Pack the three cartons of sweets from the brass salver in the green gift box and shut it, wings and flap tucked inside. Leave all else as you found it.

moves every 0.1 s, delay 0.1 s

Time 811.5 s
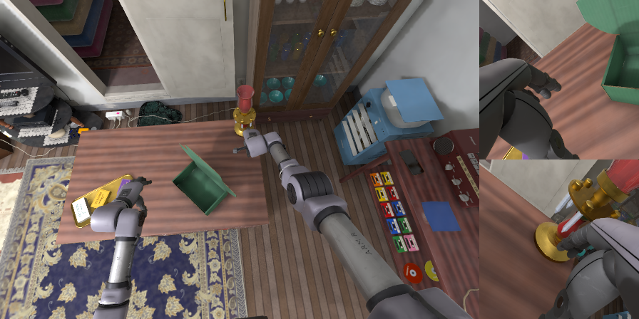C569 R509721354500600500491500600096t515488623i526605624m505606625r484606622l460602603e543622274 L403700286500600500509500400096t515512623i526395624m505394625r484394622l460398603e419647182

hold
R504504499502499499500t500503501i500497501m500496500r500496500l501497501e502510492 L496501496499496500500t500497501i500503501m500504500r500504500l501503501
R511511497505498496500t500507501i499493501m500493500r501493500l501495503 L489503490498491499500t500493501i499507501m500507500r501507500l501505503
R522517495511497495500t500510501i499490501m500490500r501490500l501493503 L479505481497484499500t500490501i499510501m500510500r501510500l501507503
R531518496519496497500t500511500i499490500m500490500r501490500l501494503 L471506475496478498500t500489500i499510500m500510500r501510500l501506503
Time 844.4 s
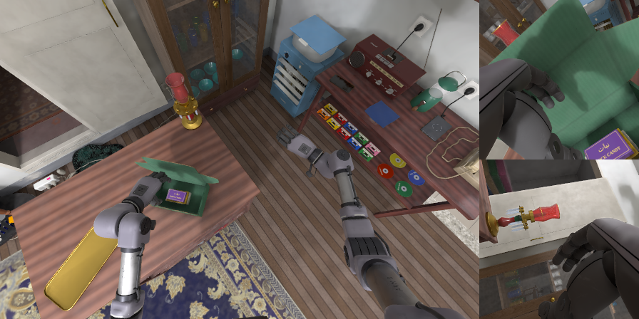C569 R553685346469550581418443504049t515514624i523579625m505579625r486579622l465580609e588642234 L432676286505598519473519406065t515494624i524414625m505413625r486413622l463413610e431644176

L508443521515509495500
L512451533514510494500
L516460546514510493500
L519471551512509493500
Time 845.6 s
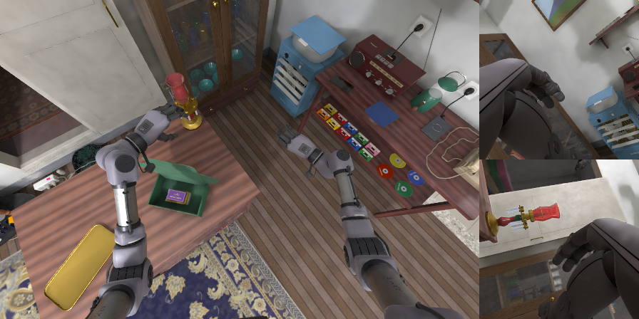C569 R553685346469550581418443504049t515514624i523579625m505579625r486579622l465580609e588642234 L453641336538576552455565439065t515494624i524413625m505413625r486413622l463413610e434645221

L504501510
L501500504501500500500
hold
L500500499
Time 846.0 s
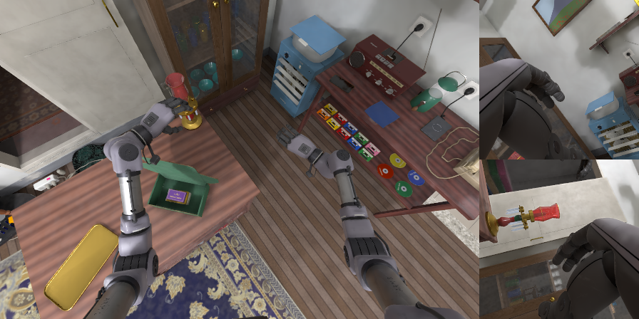C569 R553685346469550581418443504049t515514624i523579625m505579625r486579622l465580609e588642234 L456641341541574553455567441065t515494624i524413625m505413625r486413622l463413610e436644226

hold
B497505498
B492513494
B485523490
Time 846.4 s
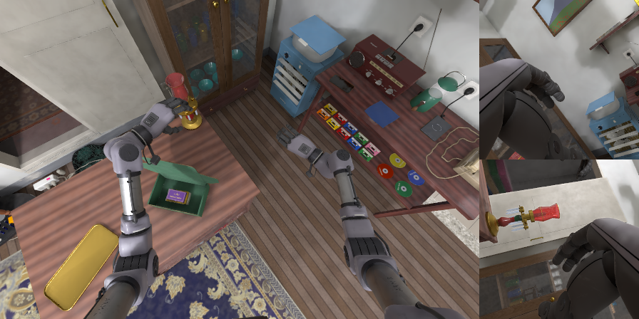C569 R553685346469550581418443504049t515514624i523579625m505579625r486579622l465580609e588642234 L456641341541574553455567441065t515494624i524413625m505413625r486413622l463413610e436644226

B479533486
B474542482
B470548479
B467554477
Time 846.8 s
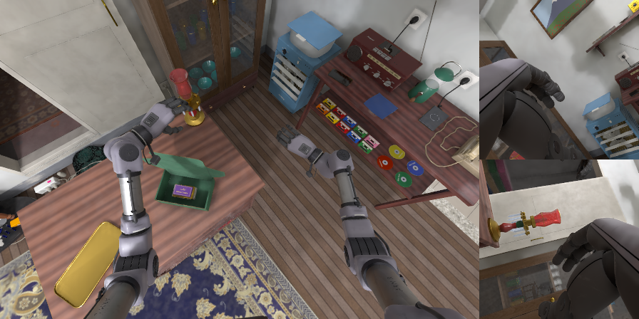C568 R545689350470550581418443505049t515514624i523579625m505579625r486579622l465580609e579645238 L447644345541574553454567441065t515494624i524413625m505413625r486413622l463413610e427647231

B465557476
B464559475
B465557475
B466556476
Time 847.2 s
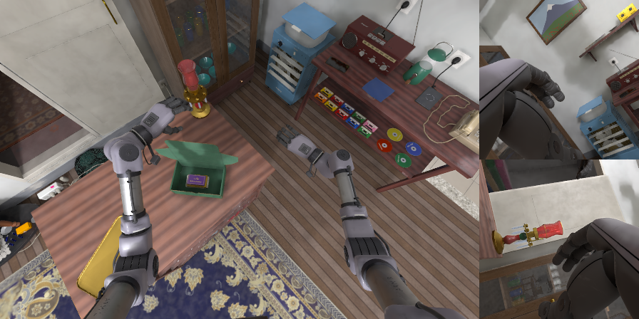C568 R550689348470550581418443505049t515514624i523579625m505579625r486579622l465580609e584645236 L453644344541575553454567441065t515494624i524413625m505413625r486413622l463413610e432647229

B467553477
B470547480
B475539483
B482530487
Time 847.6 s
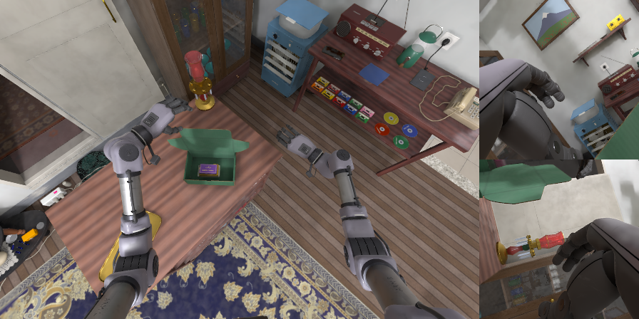C568 R546687349470550581418443505049t515514624i523579625m505579625r486579622l465580609e581643237 L449642345541575553454567441065t515494624i524413625m505413625r486413622l463413610e429645230

B487522490
B493512495
hold
hold
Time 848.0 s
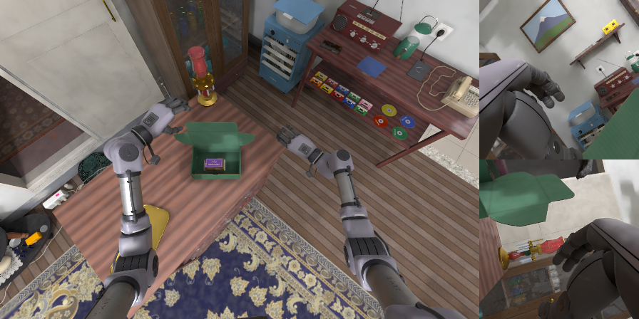C569 R550691348470550581418443504049t515514624i523579625m505579625r486579622l465580609e585647236 L452646342541575553454567441065t515494624i524413625m505413625r486413622l463413610e433649228

hold
hold
hold
hold
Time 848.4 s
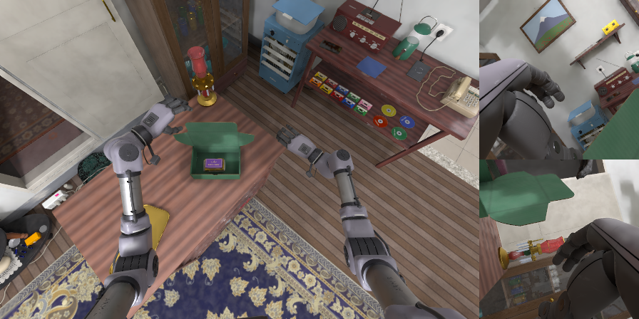C569 R550690348470550581418443504049t515514624i523579625m505579625r486579622l465580609e585647236 L453646343541574553454567441065t515494624i524413625m505413625r486413622l463413610e433649228

L500509500
L500518499
L500525499
L500527499500501500500
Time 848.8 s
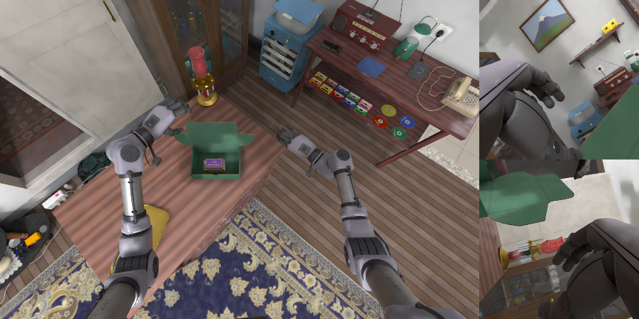C569 R552690349470550581418443504049t515514624i523579625m505579625r486579622l465580609e586646236 L454649343541574553454567441065t515494624i524413625m505413625r486413622l463413610e434648228

L500525499
L500521499
L500518499
L500516500
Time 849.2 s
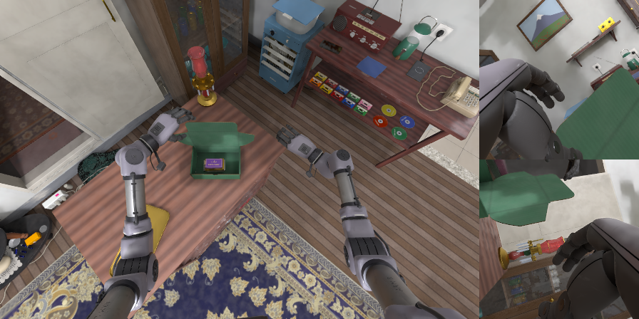C569 R550690348470550581418443504049t515514624i523579625m505579625r486579622l465580609e585647236 L453660342541574553454567442065t515494624i524413625m505413625r486413622l463413610e433650225

L500512500
L500509499
L500506494
L500504488501500500500
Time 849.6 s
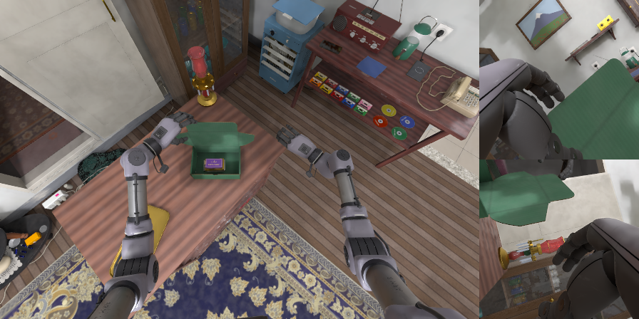C569 R550690348470550581418443504049t515514624i523579625m505579625r486579622l465580609e585647236 L453665342541574553454567442065t515494624i524413625m505413625r486413622l463413610e433650225

L500503486503500500500
L500505486504500500500
L500506487505500500500
L500508487506500500500m500502500
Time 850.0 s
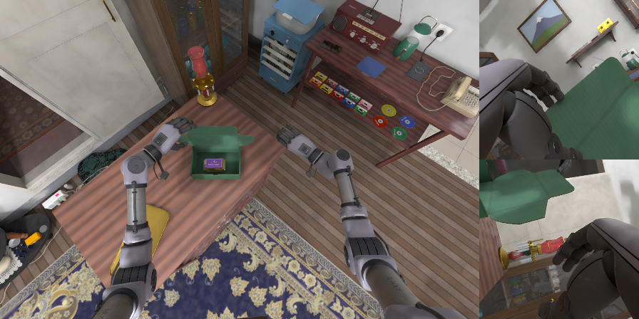C569 R550690348469550581418443504049t515514624i523579625m505579625r486579622l465580609e585647236 L453666337541572555454569444066t515494624i524412625m505412625r486413622l463413610e432651219

L500510486506500500500i500502500
L500513485506500500500
L501517485505500500500i500504500m500504500
L501521485504500501500i499506500m500506500
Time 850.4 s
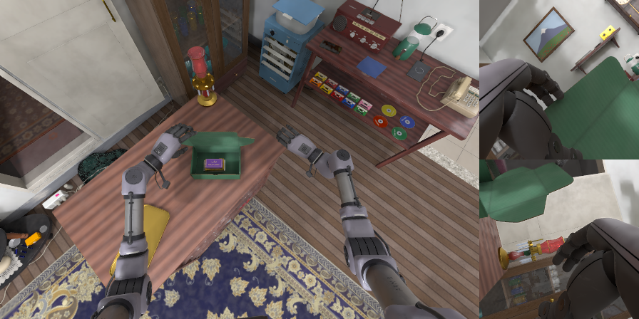C570 R550689341471550581418443505049t515514624i523579625m505579625r486579622l465580609e583646229 L452667326542566562454575452069t515494624i524410625m505410625r486413622l463413610e427651206

L501525487
L501526490500500501500i499508501m500507500
L500525497501500500500m500505500
L500525503503500500500m500504499
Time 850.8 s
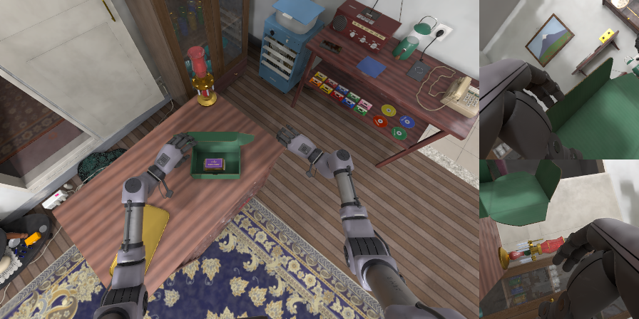C569 R550690348470550581418443504049t515514624i523579625m505579625r486579622l465580609e585647236 L453677327541563565454576454065t515494624i524414625m505414625r486413622l463413610e428652206

L501526508508498500500m500502499
L501525510512496499500i500501500
L501524509514495498500
L501519509513494498500i500499500m500501500
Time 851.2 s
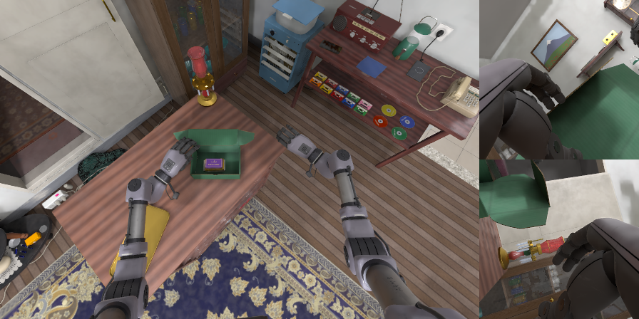C569 R550690348470550581418443504049t515514624i523579625m505579625r486579622l465580609e585647236 L453687329540555573456582462062t515494624i524417626m505415625r486413622l463413610e428652211

L501516509512495498500i500498499m500500501
L501514508511496499500
L500510507508497499500i500497500
L501507505505498500500m500501500
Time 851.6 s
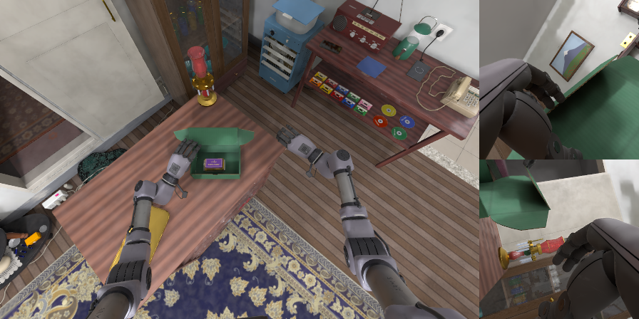C569 R550690348470550581418443504049t515514624i523579625m505579625r486579622l465580609e585647236 L454693333536540585461589475064t515494624i524416625m505414626r486413622l463413610e429650222

L501504503502499500500
hold
hold
hold
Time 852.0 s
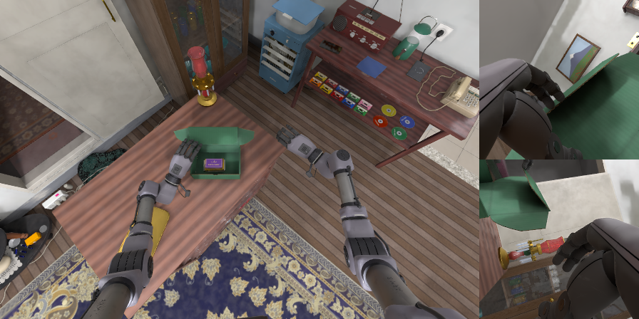C569 R550690348470550581418443504049t515514624i523579625m505579625r486579622l465580609e585647236 L454695334534535587462590478065t515494624i524413626m505413626r486413622l463413610e430648228

Lm500501499
hold
hold
Lm500501500
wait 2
L500498498496501501500
L499494495493503501500m500501501
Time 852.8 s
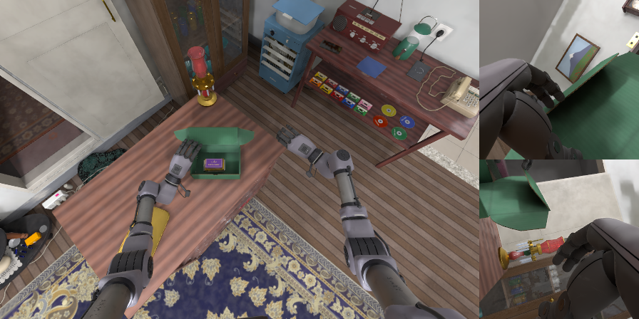C569 R550690348470550581418443504049t515514624i523579625m505579625r486579622l465580609e585647236 L454695334535536587462590478065t515494624i524413626m505413625r486413622l463413610e430648227

L499487491490504502500
L498480491488505502500
L495470493489504502500
L488465497493502501500
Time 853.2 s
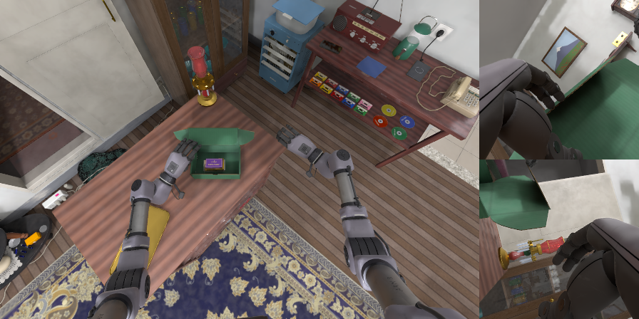C569 R550690348469550581418443504049t515514624i523579625m505579625r486579622l465580609e585647236 L453689331538550578458584467065t515494624i524413626m505414626r486413622l463413610e428651216

L472472499496501500500
L457486500
L447497503499499500500m500499500
R498500501 L448505509499497500500
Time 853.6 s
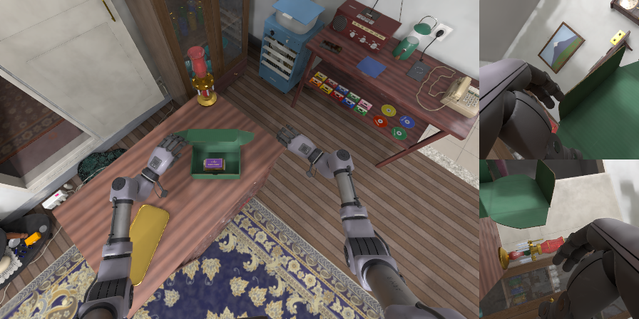C569 R550690348469550581418443504049t515514624i523579625m505579625r486579622l465580609e585647236 L440680330539554574457582463065t515494624i524413626m505414626r486413622l463413610e419649211

R492502503 L458508522496493501500
R484505505 L468508536492489502500
R474507508 L484507546490486502500
R470507509 L499505548490485503500
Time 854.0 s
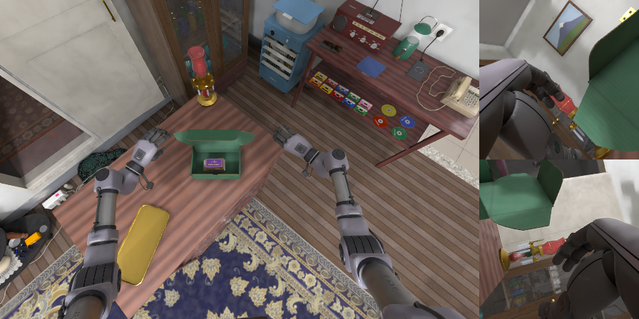C569 R545692350470550581418443504049t515514624i523579625m505579625r486579622l465580609e582647237 L423684341530561574460578452065t515494624i524413626m505413626r486413622l463413610e412644220

R470507509 L508504543491485503500
R474506507500501500500 L510503535493487502500
R480505505 L510502525495490501500
R486504503 L508501518497493501500
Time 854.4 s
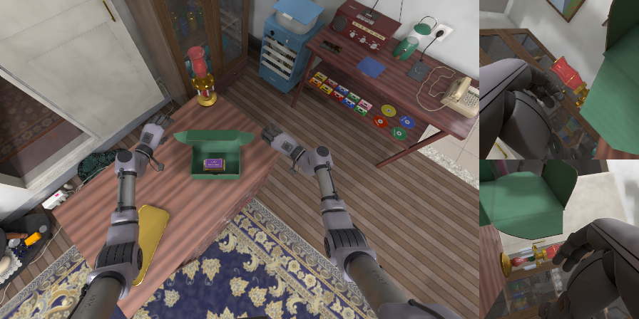C569 R534695353470550581418443505049t515514624i523579625m505579625r486579622l465580609e573648241 L425686357515570570469571436065t515494624i524413626m505413626r486413622l463413610e423645232

R493501502 L506501510498496501500
hold
hold
hold
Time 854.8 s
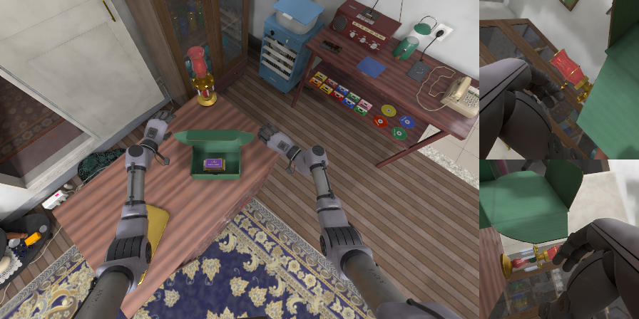C569 R531695354470550581418443505049t515514624i523579625m505579625r486579622l465580609e570648243 L426686361511572569471569433065t515494624i524413626m505413626r486413622l463413610e429644236

R498501505 L503501505
R496501510 L506501510
R494499508 L507499508
R494499501 L505500501
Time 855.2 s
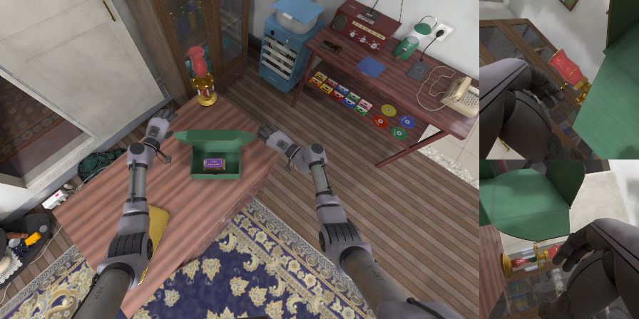C569 R530695356470550581418443505049t515514624i523579625m505579625r486579622l465580609e569647245 L428686363511571569471569433065t515494624i524413626m505413626r486413622l463413610e429644238

R494501495 L505502495
R494501495 L506500495
R495500495 L506499495
R496500492 L504501492
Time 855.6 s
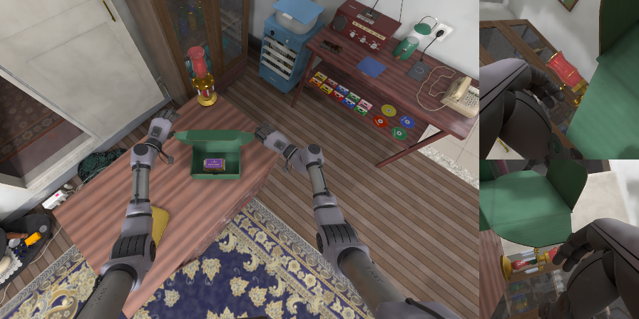C569 R527695355470550581418443505049t515514624i523579625m505579625r486579622l465580609e568647244 L430686362511572569471569433065t515494624i524413626m505413626r486413622l463413610e431645237

R497500490 L503500490
R497500490 L502499490
R496499490i500502500 L502500489
R495499489 L502500489499500499500
